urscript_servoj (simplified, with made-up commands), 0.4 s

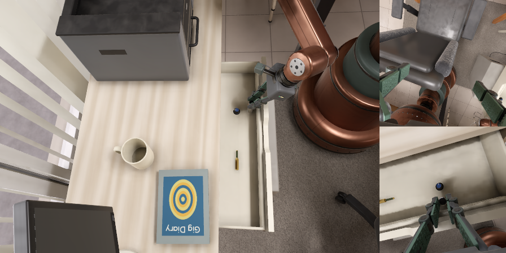R joints -19 53 -21 115 18 -85 122, 254 -567 80, -1 -41 -91, -100 -1 1, 18. L joints 100 15 -60 70 94 -114 77, 559 -80 554, -6 17 -98, 1 -98 -17, 138. Torso joints 447. Camera 672 -678 983, -33 -11 -94, -5 99 -10
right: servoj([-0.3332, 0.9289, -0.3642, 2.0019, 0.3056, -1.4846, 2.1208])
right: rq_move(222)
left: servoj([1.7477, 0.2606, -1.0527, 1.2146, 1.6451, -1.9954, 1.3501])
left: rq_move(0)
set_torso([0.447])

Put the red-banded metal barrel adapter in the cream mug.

right: servoj([-0.3808, 1.0168, -0.2455, 2.1903, 0.4124, -1.6163, 2.1274])
right: rq_move(240)
left: servoj([1.7469, 0.2603, -1.0533, 1.2140, 1.6444, -1.9945, 1.3494])
